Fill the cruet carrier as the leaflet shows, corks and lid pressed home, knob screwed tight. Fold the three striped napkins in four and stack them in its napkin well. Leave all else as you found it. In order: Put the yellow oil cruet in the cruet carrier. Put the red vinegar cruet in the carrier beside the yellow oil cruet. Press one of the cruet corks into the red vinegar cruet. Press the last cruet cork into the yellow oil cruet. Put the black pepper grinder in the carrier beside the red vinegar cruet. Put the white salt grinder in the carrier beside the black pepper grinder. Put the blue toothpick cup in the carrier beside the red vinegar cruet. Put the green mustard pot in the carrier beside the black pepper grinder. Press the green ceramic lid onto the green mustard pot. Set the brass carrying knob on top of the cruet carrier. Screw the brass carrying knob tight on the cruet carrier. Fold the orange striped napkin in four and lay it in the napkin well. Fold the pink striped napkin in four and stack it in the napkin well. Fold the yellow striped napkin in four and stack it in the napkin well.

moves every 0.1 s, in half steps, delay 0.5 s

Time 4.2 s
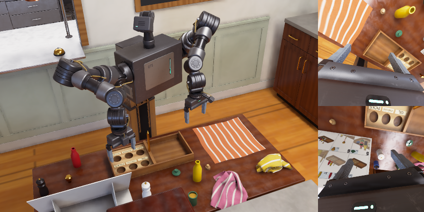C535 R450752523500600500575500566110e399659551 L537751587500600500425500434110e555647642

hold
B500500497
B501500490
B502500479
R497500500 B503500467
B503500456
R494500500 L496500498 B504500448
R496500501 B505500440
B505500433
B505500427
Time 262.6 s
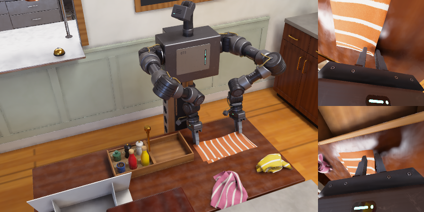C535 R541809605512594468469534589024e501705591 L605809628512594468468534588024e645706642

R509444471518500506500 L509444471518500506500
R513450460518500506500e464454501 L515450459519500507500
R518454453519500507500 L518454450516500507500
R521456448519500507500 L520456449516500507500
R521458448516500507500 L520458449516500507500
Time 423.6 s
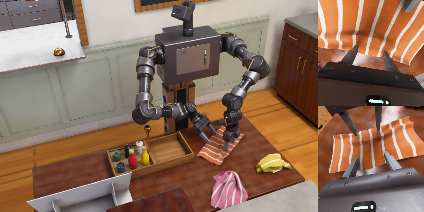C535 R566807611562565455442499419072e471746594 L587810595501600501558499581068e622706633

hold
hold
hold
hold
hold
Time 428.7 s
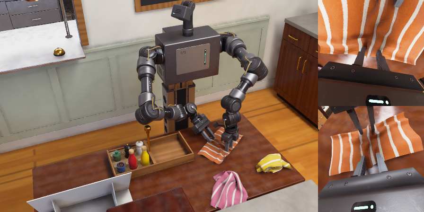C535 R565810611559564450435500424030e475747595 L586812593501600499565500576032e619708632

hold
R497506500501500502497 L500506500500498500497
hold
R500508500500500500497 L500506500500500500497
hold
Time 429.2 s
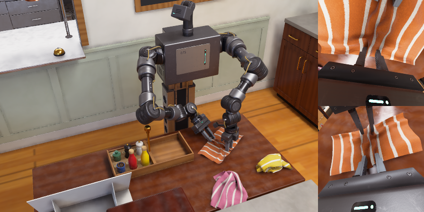C535 R565810611559564450435500424021e476747595 L586812593500600499565500576024e619708632

R498506501501500502497 L502506499500500500497
hold
R497508500501498502497 L500506500500500500497
hold
L501506502500500500497
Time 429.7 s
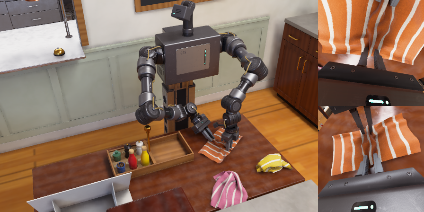C535 R565810611559563450435500424016e477746594 L586812593500600499565500576018e620708632

hold
hold
hold
hold
L503506500501500502497
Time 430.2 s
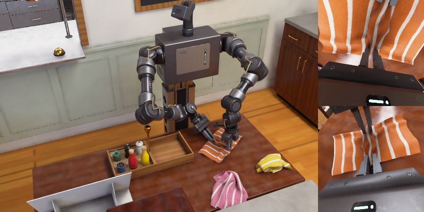C535 R565810611559564451436500423011e476747595 L586812593500600499565500576011e620708632

L503506500501500502504
L503508500500500500504
hold
L501508502502500499504
hold
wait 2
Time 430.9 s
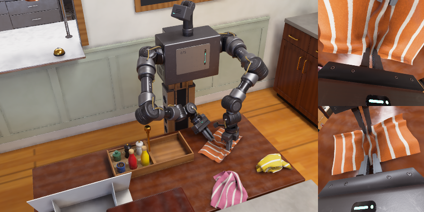C535 R565810611559564451436501423011e476747595 L586812593500600499565501576008e620708632

R499506498 L501504502
R499504498 L501500502
R498502501 L501494502
R498498501 L501488502500500500504
R498494501 L500482500500500500504
R498492501 L500478500
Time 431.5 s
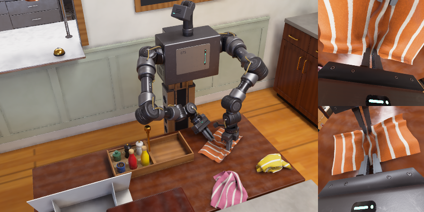C535 R565810611559564451436500423011e475747595 L586812593500600499565501576008e620708632

R498492501 L500478500
R500492500 L500480500
R502494499 L500484500
R502496499 L500490500
L500494500
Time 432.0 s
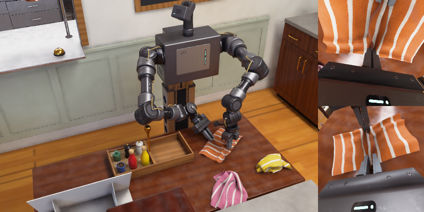C535 R565809611559564451436500423011e474748595 L586809593500600499565500576003e620705632

hold
hold
hold
R500500500500502500540
hold
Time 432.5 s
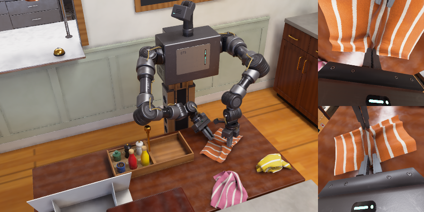C535 R565808611559564451436500423011e472749595 L586806593500600499565500576003e621703632

R501500502500500500500
hold
R500500500
hold
hold
hold
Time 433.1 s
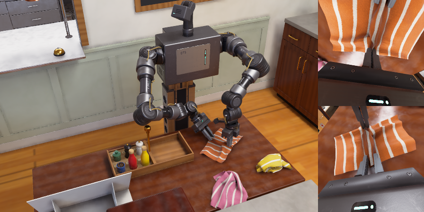C535 R565808611558564450435500424031e472749596 L586805593500600499565500576003e621703632

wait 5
R499502498
R496504495
R495506494
R496506495
R497504497
hold
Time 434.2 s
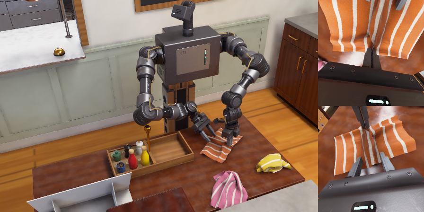C535 R565808611559564451436500424051e472749595 L586805593500600499565500576003e621703632

hold
hold
hold
R500502500
R500506500
